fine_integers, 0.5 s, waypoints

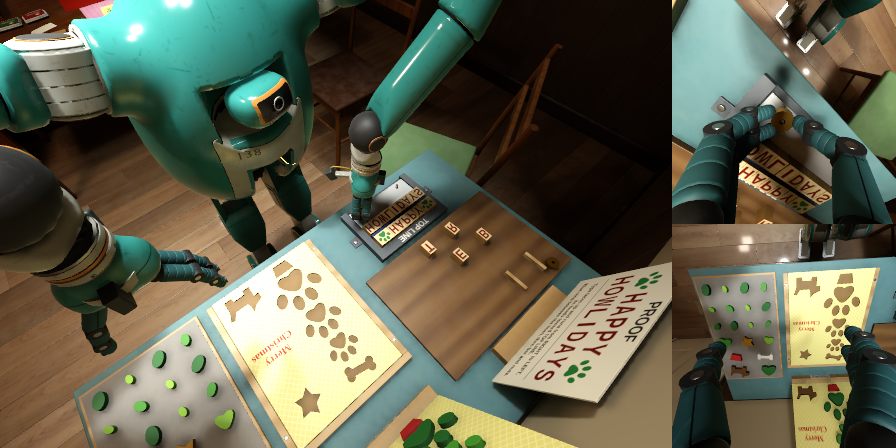R 372 -289 265, 0 0 -100, 0 100 0, 126, tips 0 -75 146, 12 74 147, -12 74 147. L 304 124 34, -1 0 -100, -66 75 0, 17, tips 0 18 145, 12 -17 147, -12 -15 146. Base. Camera 617 -188 664, -43 32 -85, 63 78 -3
37163,-28935,26486,32,31415,17,12610,0,-7490,14558,1151,7365,14673,-1152,7364,14673,30404,12407,3438,11139,-29269,8,1699,0,1774,14532,1151,-1721,14714,-1152,-1550,14635,0,0,0

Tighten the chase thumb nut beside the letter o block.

37147,-28923,26512,37,31414,18,12610,0,-7487,14560,1151,7360,14675,-1152,7360,14675,30418,12472,3477,753,-31346,36,250,0,1190,14334,1151,-1117,14515,-1152,-1236,14536,-3,3,0
